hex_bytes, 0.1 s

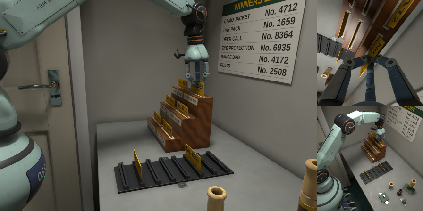R 153 124 817, 11 99 1, 95 -11 29, 0, tips 0 -8 147, 6 5 146, -6 5 147. Base. Camera 364, 0 25 97, 100 -2 0

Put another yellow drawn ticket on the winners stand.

7F680481B7D980A802FFF80D7F880180080080080A7FF7F4800800800
